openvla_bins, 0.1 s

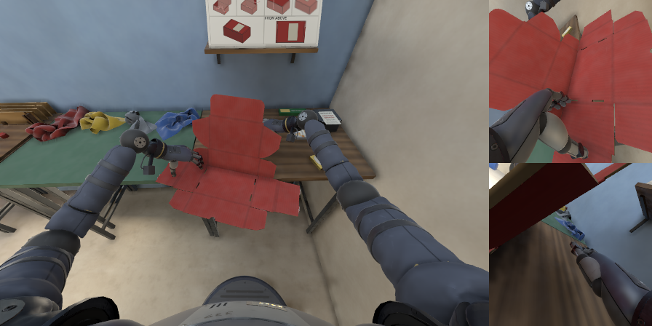R 87 -104 759, -25 51 83, -85 -53 7, 28, tips 56 104 74, 26 140 101, 4 153 102, -17 145 97, -40 123 85. L -231 28 662, -4 58 81, -92 30 -26, 93, tips 15 7 124, 21 -101 125, 4 -101 125, -12 -101 122, -28 -100 104. Base. Head 1 49. Camera 1425, 0 -66 -75

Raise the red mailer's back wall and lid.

128 128 128 128 128 128 75 128 128 128 128 128 128 128 128 128 128 128 128 128 128 128 143 127 132 131 138 140 246 128 128 128 128 128 128 128 128 128 128 128 128 128 128 128 128 128 128 128 128
